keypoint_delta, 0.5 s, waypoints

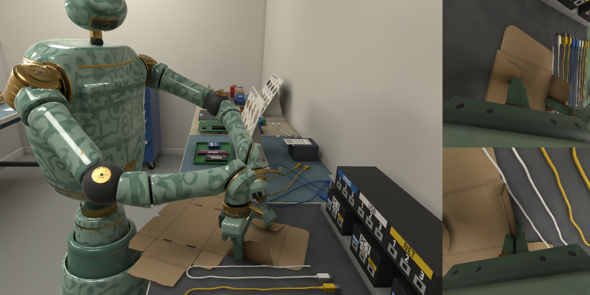R 54 523 665, 7 100 0, -34 2 -94, 2. L 143 511 793, 25 80 -55, -29 -48 -83, 0. Base. Camera 1340, 1 34 94, 100 -2 0

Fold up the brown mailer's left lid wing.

R501510499497500496500500504 L500470500499498496501502504 B500500500
